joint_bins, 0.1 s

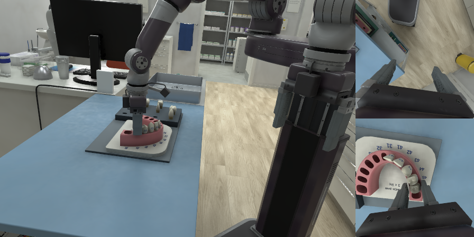R joints 6 75 11 64 0 31 17, 540 -237 78, -1 0 -100, 39 92 0, 34. L joints 7 26 27 103 0 24 -7, 419 230 250, 0 0 -100, 0 100 0, 94. Torso joints 926. Base. Camera 873 443 439, -54 -75 -39, -82 56 8

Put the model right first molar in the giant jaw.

129 119 130 136 128 127 120 93 128 128 128 128 128 128 128 255 128 128 128 128
